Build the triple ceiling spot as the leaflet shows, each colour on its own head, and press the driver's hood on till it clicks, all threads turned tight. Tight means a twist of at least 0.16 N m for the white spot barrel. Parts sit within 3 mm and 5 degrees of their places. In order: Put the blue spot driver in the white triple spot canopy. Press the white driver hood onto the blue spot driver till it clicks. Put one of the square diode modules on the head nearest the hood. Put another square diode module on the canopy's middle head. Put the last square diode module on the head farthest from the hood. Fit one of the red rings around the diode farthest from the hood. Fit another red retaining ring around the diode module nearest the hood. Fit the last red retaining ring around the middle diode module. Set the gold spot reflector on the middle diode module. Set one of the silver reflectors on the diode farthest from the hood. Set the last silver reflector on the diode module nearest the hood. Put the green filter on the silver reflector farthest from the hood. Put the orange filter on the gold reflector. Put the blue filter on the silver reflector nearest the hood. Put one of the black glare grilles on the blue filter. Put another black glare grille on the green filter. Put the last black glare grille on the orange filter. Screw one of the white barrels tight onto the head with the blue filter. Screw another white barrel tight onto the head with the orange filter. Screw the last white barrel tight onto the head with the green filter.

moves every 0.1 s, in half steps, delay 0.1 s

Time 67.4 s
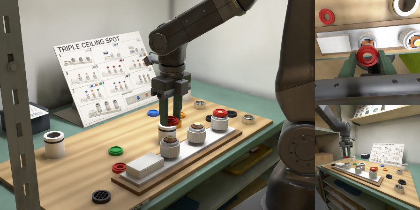C521 R511609499500600500566500575043e569491458

R500516500
R500534500
R502540501
R502536501
R502528501
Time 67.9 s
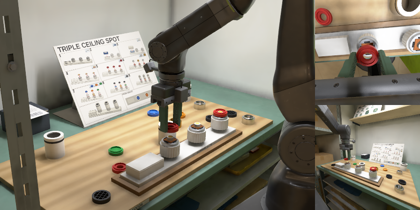C521 R511615499500600500566500575043e564492460

R501520498
R501512498
R501510498
hold
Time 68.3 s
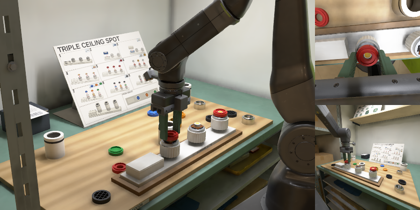C521 R511620499500600500566500575043e560493461

hold
R502498501
hold
hold
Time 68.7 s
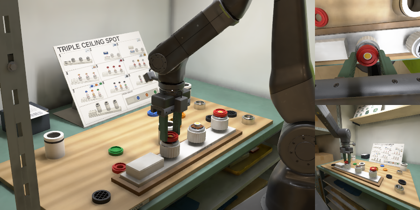C521 R511620499500600500566500575043e560493461

hold
R500502500
R500504500500500500516
R501504498
hold
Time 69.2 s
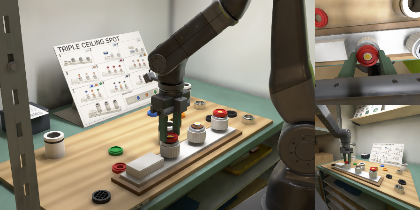C521 R511621499500600500566500575043e559493462

hold
R502500501
hold
hold
hold
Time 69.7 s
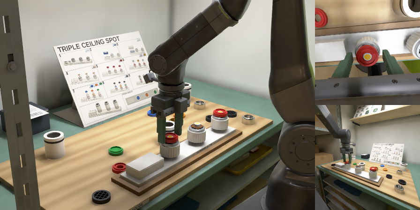C521 R511621499500600500566500575059e559493462

hold
hold
hold
R503500500
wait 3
R498478499
R491460496
R464462488
R434478481
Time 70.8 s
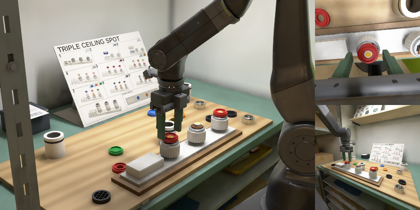C521 R509616499500600500567500575059e562492460

R415500477
R410520473
R412536474
R418544476
